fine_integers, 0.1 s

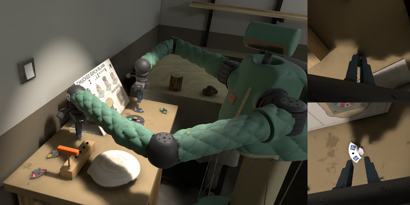R 574 -343 76, 0 0 -100, -40 -92 0, 26. L 909 -60 32, 0 0 -100, 35 -94 0, 8. Camera 823 977 739, -22 -87 -45, -98 20 10
57396,-34279,7585,30740,-6396,3,2577,90932,-6043,3222,-30888,-5545,18,753

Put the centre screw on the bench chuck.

57390,-34292,7587,30750,-6387,6,2577,90859,-5984,3645,-30889,-5542,19,0
